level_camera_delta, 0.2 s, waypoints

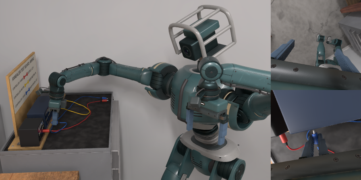R -381 647 1314, -14 99 -1, -4 0 100, 13. L 212 463 854, 0 100 0, -65 0 76, 110. Base. Camera 696, 0 35 94, 100 1 0

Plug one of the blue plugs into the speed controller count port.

R495500504500499500487 L499500500 B500500500
